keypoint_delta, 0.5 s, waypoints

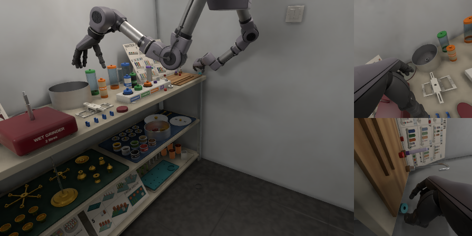R 167 394 1727, 24 71 67, -81 -24 54, 22, tips 15 20 124, 23 72 125, 5 43 74, -11 40 66, -27 37 59. L -386 187 986, 0 100 0, 94 0 -34, 96, tips 15 12 123, 26 -105 124, 5 -106 125, -16 -106 122, -40 -102 103. Base. Camera 1252, -1 42 91, 100 3 0

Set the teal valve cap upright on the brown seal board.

R516507500473500514479497504t500504500i500498500m500500500r500500500l500500500 B500500500
